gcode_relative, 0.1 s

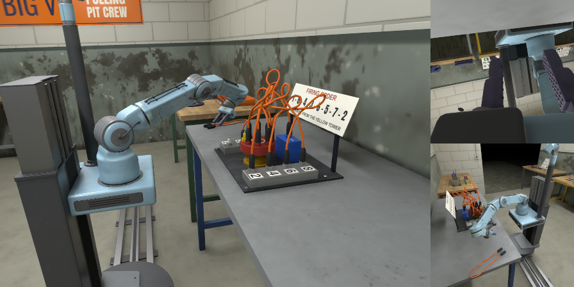R 517 324 923, -73 -26 -64, 34 -94 0, 42. Base. Camera 195 -1057 1297, 21 92 -33, 97 -23 -3

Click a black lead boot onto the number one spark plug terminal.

M100 (base) 0.0 28.5 0.0
